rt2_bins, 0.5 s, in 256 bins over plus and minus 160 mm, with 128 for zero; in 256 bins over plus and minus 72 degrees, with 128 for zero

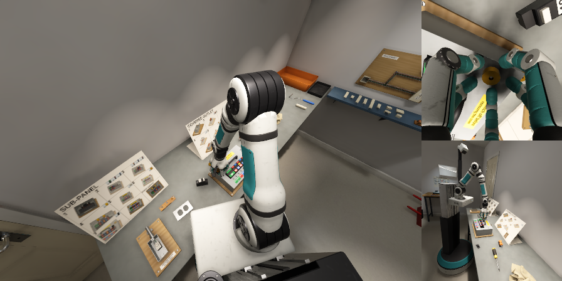R 418 23 119, 1 -1 -100, 100 7 1, 43, tips 0 -29 146, 28 -10 146, 17 23 146, -17 24 146, -28 -9 146. Base. Camera 17 169 921, 62 -15 -77, -23 -97 0

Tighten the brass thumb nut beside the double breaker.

0 129 128 128 128 128 226 186 128 128 128 128 128 128 128 128 128 128 128 128 128 128 128 128 128 128
